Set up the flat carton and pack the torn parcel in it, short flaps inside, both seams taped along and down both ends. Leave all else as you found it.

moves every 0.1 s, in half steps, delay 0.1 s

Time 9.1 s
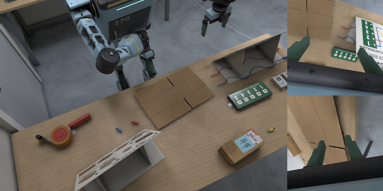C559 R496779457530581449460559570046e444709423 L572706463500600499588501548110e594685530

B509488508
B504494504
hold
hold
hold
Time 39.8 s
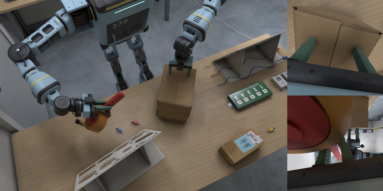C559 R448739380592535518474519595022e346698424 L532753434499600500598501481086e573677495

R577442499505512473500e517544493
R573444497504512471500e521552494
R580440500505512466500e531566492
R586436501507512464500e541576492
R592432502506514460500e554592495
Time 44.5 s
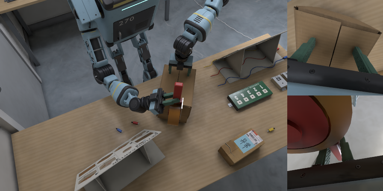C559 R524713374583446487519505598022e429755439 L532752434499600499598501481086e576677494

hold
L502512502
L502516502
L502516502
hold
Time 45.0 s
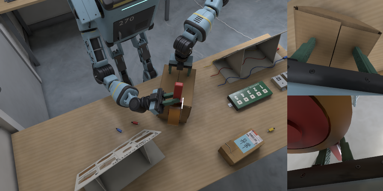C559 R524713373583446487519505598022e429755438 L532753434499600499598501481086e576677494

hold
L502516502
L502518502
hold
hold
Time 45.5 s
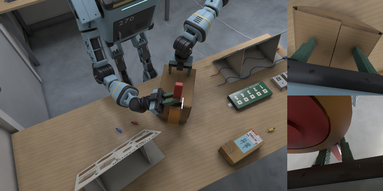C559 R524713374583446487519505598022e429755438 L532753434499600499598501481086e576678494

R505500515
R507500533
R507498535
R507498525
R507498517
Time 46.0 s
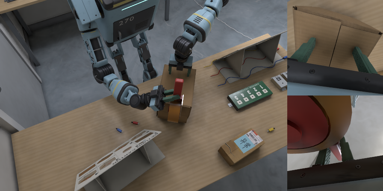C559 R525713378584447487520507598022e428758441 L532753434499600499598501481086e576678494

hold
hold
hold
R506480507507496496500
R507458513505496497500
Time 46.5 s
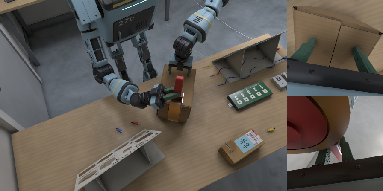C559 R525712380584447488520510598022e427758441 L532753434499600499598501481086e576678494

R505446515504498497500
R505450515504498499500e486490482
R507456515504496499500
R505464515
R506480519502498500500
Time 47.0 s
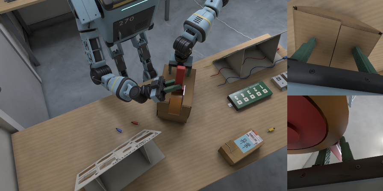C559 R526700384584447490519512597022e425755437 L532753434499600499598501481086e576678494

R507492523
R507500525498500498500
R507506525496500499500
R508508529496500501500
R509510533
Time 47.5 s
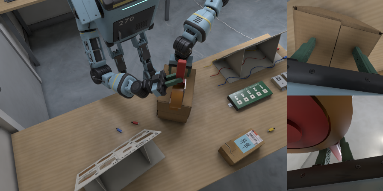C559 R528699391584446491519514597022e425757440 L532753434499600499598501481086e576678494

R506510521
hold
hold
R507512523496500503500
R512512547493500504500e486510511
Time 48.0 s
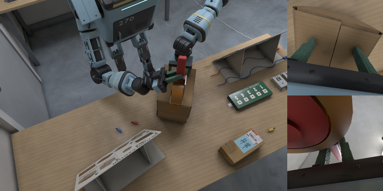C559 R528699396584446492519515597022e424759441 L532753434499600499598501481086e576678494

R514512558493500504500e486512511
R513510556493500504500 L504516499503500504479
R513510556491498504500 L514508497507500525500
R513510554489498504500 L524502495510500549460
R515510554489500504500 L530502496512500559460
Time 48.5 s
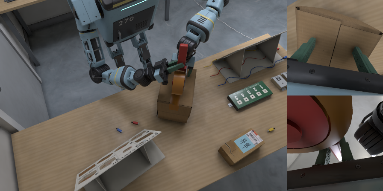C559 R531700411585447497518524595022e422761444 L533752433488599502597512481086e578680495

R515510554489500504500 L530506496512500557460
R513510553488500502500 L525514495511500553460
R511510555488500502500 L524520495510500549460e508558509
R516514568486500503500 L520522496509498543460
R519516584483498506500e489500498 L518522496508498537475
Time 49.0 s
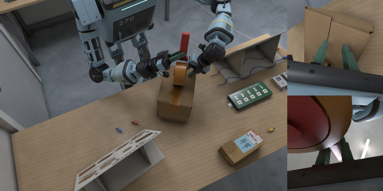C559 R534700426586449503518536591022e421762446 L541751432446583510582555483024e584693501

R519520594481498506500e488494490 L510518498506498529500
R517522594481500506500 L504512499504500522500
R519524592481500506500 L502514500502500512500
R521524592481498506500
R521526592483498506500 L500516500
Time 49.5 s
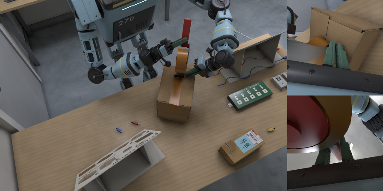C559 R540704454588455515516558580022e420759441 L543752432429570513568572486005e583702500

R518526590481500506500 L500518500
R519530594479500506500e529450451
R519534596475498507500e540458467 L502520500
R518536590477498507500
R516534578481498506500
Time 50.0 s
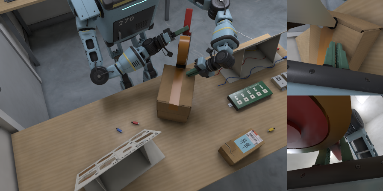C559 R544712480590465524513576563022e428746429 L543752432429569513568572486004e583702500

R513538556482500504500
R510538537480500502500
R506542517482500504500
R501538504488500502500
R500526490492500502500
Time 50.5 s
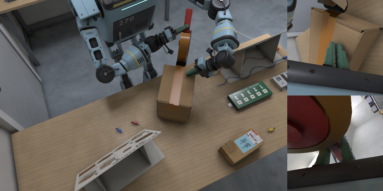C559 R546723489591471528510584553022e432746431 L543752432429569513568572486004e583702500

R499514484
R500506488
hold
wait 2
R502502489
R502500487
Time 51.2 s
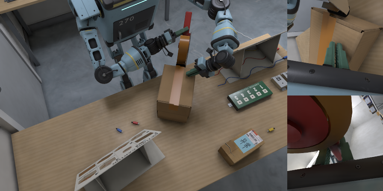C559 R546724488591471529510584553022e430748431 L543752432429569513568572486004e583702500

hold
R500502490 L500520500
hold
hold
R500514490
R502524487
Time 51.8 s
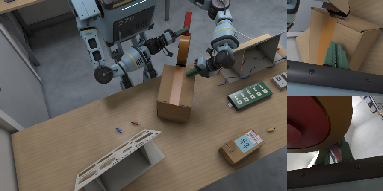C559 R546724487591471529510584554022e430748432 L543752432429569513568572486004e583702500

R501528485
R499522484496500499500e480528522
R496496468510500498500e475532529
R494470448524502495500e476526523
R492458438529502494500e483500497
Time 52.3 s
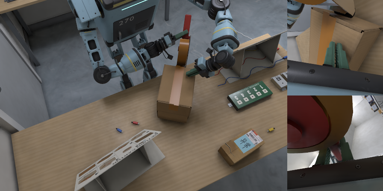C559 R545727485591468528510580559022e425757439 L543752431429569512568572486004e583702500

R491462436531502494500e487484478
R492466440527502494500e490486480
R495476456520500496500e491494487
R500488492504500499500e500502500
R508496527488502500500e512504510
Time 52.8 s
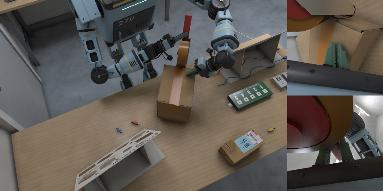C559 R543717472589456515515557581022e423757439 L543752431429569512568572486004e583702500

R511488553484500501500e528498507
R512480559490500502500
R510486537494500501500
R504494511
hold
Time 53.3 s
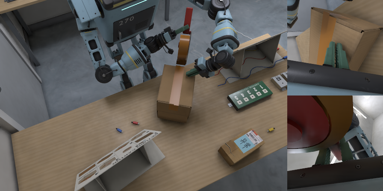C559 R545715483589459518514564575022e429756439 L543752431429569513568572486004e583702500

R502498498498500500500
R502500498
hold
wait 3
R504500497
hold
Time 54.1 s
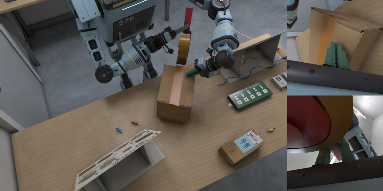C559 R545715483589459518514564575022e429755439 L543752431429569513568572486004e583702500

R502500498
hold
hold
R523448491523486503500 L504504499
R542396483546470505500 L512488498
R538372484543462501500 L540480484494500499500
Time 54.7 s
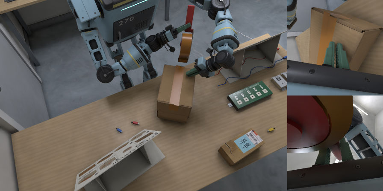C559 R549704481588457520504550587022e436751436 L544751431430570513568572486006e583701500

R518388478526466497500 L563486467482500502500
R487438447476484491500 L554526444460500504500
R464496413424502487500e445496470 L536568425440500506500e484548493
R453528397406508488500e430494465 L526582419434500507500e478560490
R453536397409508494500e432474459 L524576420436500507500e461562479
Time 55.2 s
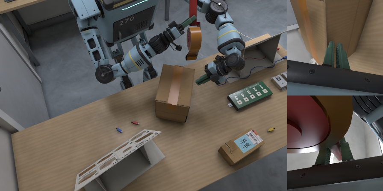C559 R545692465582464544497575566022e431744428 L556760416426566486565564459006e579709497

R446534395410506500500e430450447 L519556445452498504500e461548477
R437538382410506508500e421432443 L509526476e480522490
R425534372413508514500e416422446
R418532368420508518500e416420456
R412520369429508521500e418420466
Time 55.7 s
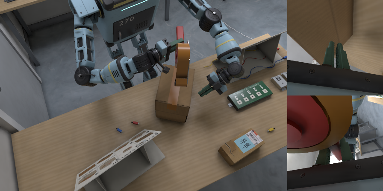C559 R529700436586506551493600500022e415731417 L559767409425560472564555447006e574716494

R407512376437510523500e422424477
R402508381444512526500e423428485
R395498385448512527500e427432494
R386494389455514530500e429438502
R381486396459516529500e430440508 L498500500
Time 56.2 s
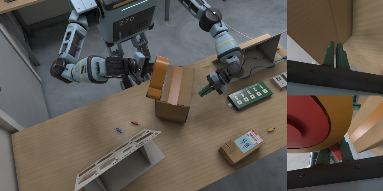C559 R499702400582552525465579449022e389708412 L559767408426561472565555447006e574715494

R389520406484520530500e439464512
R409574423518528527500e452498516
R422612438538534525500e459520519
R418620447542536526500e461522520
R409616455542536526500e460516522
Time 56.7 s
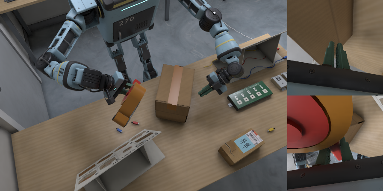C559 R475718381571569515437571468022e378706415 L559767409426561472565555447006e574716495

R403612463540536525500e462514522
R396608470538536525500e460512524
R390606480538538525500e460508524
R385600487535538523500e458506527
R380594494533538524500e460504526
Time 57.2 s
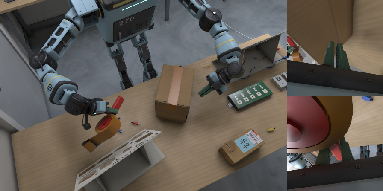C559 R447749373560577521420557521022e367709421 L559767408426561472565555447006e574715494

R376588501532538526500e460500526
R371582506532538526500e462496526
R366576515530538527500e462494526
R363568520530540527500e465492528
R360560526528540527500e465490528
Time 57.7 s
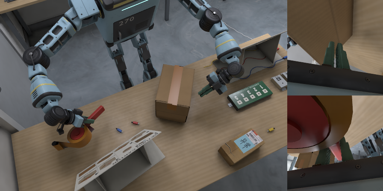C559 R408774376550582528429520567022e355709431 L559767409426561472565555447006e574716494

R362552532528540527500e467486527
R395554527518530521500
R453556512506512509500
R493558504
R504554499498498502500
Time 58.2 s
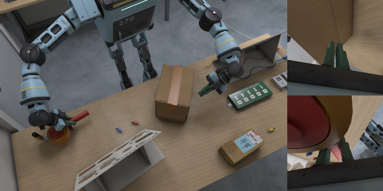C559 R386788381545584531443501582022e351709434 L559767409426561472565555447006e574716495

R502542498
R500528498
R500514500
hold
R500504500
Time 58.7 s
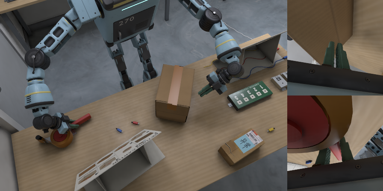C559 R387796381545584530443501582022e355715432 L559767409426561472565555447006e574716494

hold
R500498500498500500500
hold
hold
R500498498
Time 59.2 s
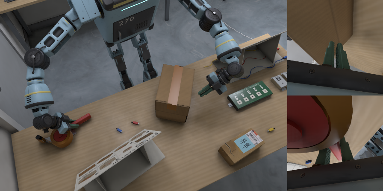C559 R387796381545584530443501582022e355715433 L559767409425561472565555447006e574716494

hold
R500500498500500500511
hold
hold
hold
R498492500500500502513
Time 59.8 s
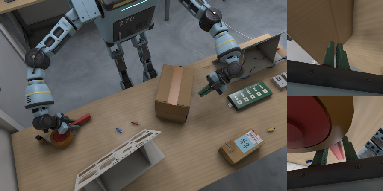C559 R387796381545584530443501582033e355715432 L559767409425561472565555447006e574716495

R498474500
R504448497502504502509
R511416494504510501500
R529398492508520500500
R549396492512532500500
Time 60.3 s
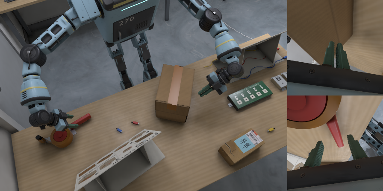C559 R390779379546584529450497587055e350707435 L559767409425560472565555447006e574716494

R566402493516538499500
R570402492518540498500
R569402490518542500500
R569402490516542501500
R569402490516542499500
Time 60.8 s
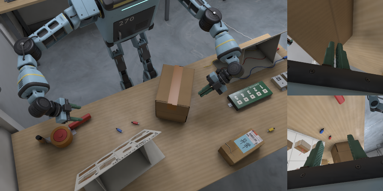C559 R406755377555580523482485597055e348702436 L559767409425560472565555447006e574716494

R567402490518544498500
R570406492520542498500
R575414495520540498500e513490485
R583434506522540496495
R595464526523540493500
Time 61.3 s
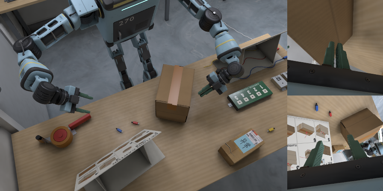C559 R428728376565575512523466591051e350698433 L559767409425560472565555447006e574715494

R606488540525538491495
R609498543525538491500
R607504546525538491496
R601512547525536491500
R596522550525536491500e519512484
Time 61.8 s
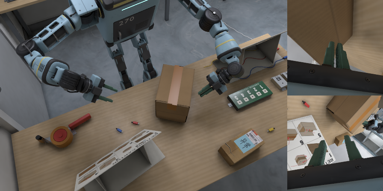C559 R454727386573569504546447571042e353700430 L559767409425560472565555447006e574716494

R586532552527536491500e518512486
R579544555526536489500
R571558559526534489500
R561566561526532487497
R555572560528532486500
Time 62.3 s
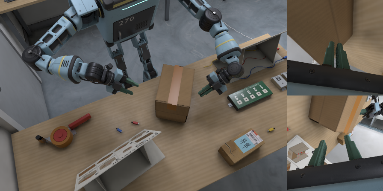C559 R478740403580560495558426535042e360708426 L559767409425560472565555447006e574716494

R549576561528530486500
R547576562526530487500
R545576560526530487500
R547576560526530487500
R544570554524528489500
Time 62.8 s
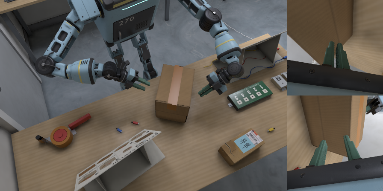C559 R491761419585552486552415500039e368729428 L559767409426561472565555447006e574716494

R527542531515520493500
R508514509
hold
hold
R521500492 L472510504
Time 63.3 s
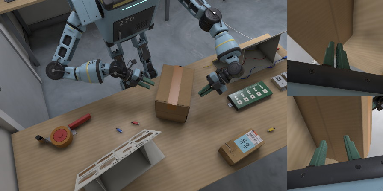C559 R495767424585550482549413490039e371738433 L559767409426561472565555447006e574716494

R542500485 L449516508
R545500489 L451512508
R531500494 L467504507
R516500497 L480502504
hold
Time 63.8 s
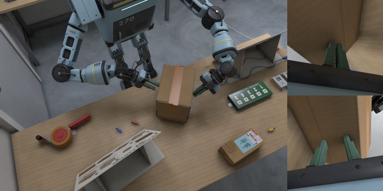C559 R502767421585550482549413490038e379741431 L551769410427561471566554448004e578717500

hold
hold
R517466494494500471500 L482464502
R525430493488500441500 L484426501
R524418495483500436500 L482406500e522452506
R520426498477498446500 L480418502
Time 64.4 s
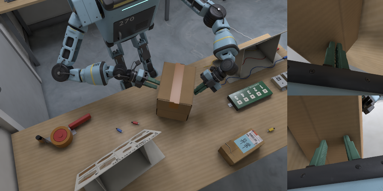C559 R505757421595524480523403496039e375748439 L551759410427562471566554448004e582711502

R516454497459498470500 L482446502
R512480498442498495500 L482474502
R510494500433500510500 L480492502
R508494500429500512500 L478498504
R509496502427500515500
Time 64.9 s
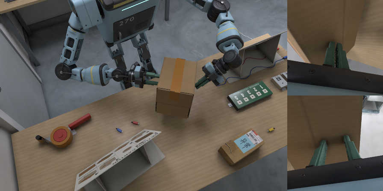C559 R505749421598500479509409541039e375753444 L551749410427561470566554448004e584708503

R509498502427498515500 L478502504
R509500502427498515500
R508500500427500515500e504486481 L478504502
R509498502427500515500 L476504503
R507500503427498515500 L476504505
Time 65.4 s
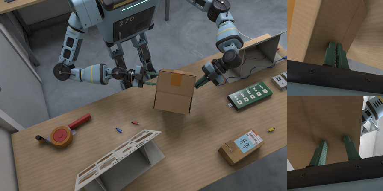C559 R505749421598501479519450584039e374750441 L551750411427561470566554448004e585708503

R509500502427498515500 L478504504
R508502500427498515500 L478504504
R508502500427498515500 L478506504
R508504500427498515500 L478508502
R509504502427500515500 L478508502
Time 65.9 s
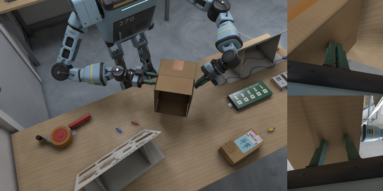C559 R504750422598501479521522595039e373746438 L550751411427561470566554448004e585709504

R509506502427500515500e510482478 L478508504
R509506502427498515500 L478508504502506502500
R508508500427498515500 L478510504
R508510500427498515500 L478514504
R508512500428500517500 L478514504
